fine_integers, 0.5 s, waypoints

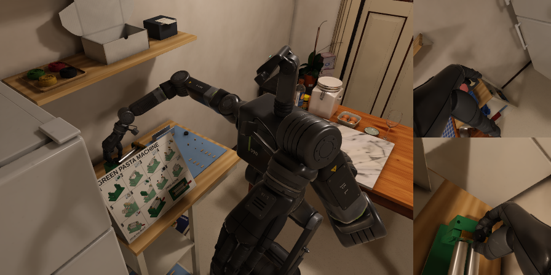R 412 -604 142, 0 -2 -100, 100 6 0, 19, tips 15 29 125, 23 63 126, 6 62 125, -10 41 62, -22 41 56. L 515 322 622, 0 0 -100, -100 0 0, 96, tips 15 12 123, 21 -106 124, 4 -106 125, -13 -107 122, -28 -104 102. Base. Camera 746 514 1090, -50 -62 -61, -77 63 -2
41203,-60377,14194,21445,22805,-209,1870,1525,2856,12482,2271,6302,12639,600,6151,12511,-985,4149,6218,-2202,4070,5573,51495,32177,62162,-22205,22215,69,9600,1503,1201,12308,2109,-10565,12424,399,-10619,12530,-1254,-10691,12154,-2814,-10436,10222,0,0,0

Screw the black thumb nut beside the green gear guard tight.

41185,-60361,14195,21454,22798,-210,2462,2327,2484,12484,2012,6906,12618,-153,6309,12511,-986,4151,6233,-2185,4070,5575,51485,32188,62163,-22199,22207,48,9600,1502,1201,12308,2109,-10565,12424,399,-10619,12530,-1254,-10691,12154,-2814,-10436,10222,9,10,0
